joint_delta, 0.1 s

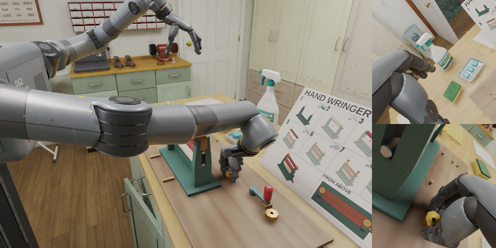R joints 76 33 -78 51 126 -66 -77, 655 -72 27, 0 0 -100, -15 99 0, 23, tips 17 26 123, 25 66 124, 6 65 124, -13 40 61. L joints 62 80 -30 118 77 -89 50, 569 252 367, 0 0 -100, -100 0 0, 96, tips 17 13 122, 29 -106 123, 6 -107 125, -18 -107 121. Torso joints 694. Base. Camera 409 -676 503, 16 89 -42, 98 -18 -2

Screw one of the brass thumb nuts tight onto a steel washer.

R506510501516500499511485t501517495i499491498m500490497r500500497 L500501501501500500500500 B500500500
